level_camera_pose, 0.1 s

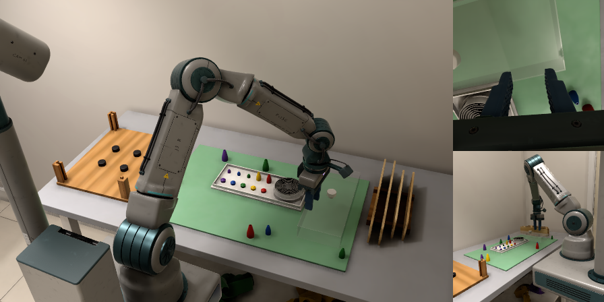R 207 911 999, 0 100 0, -53 0 -85, 37. Base. Camera 1026, -2 59 81, 100 4 0
R552728500500600500447500415037 B500500500

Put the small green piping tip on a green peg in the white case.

R559728488500600500445500417037
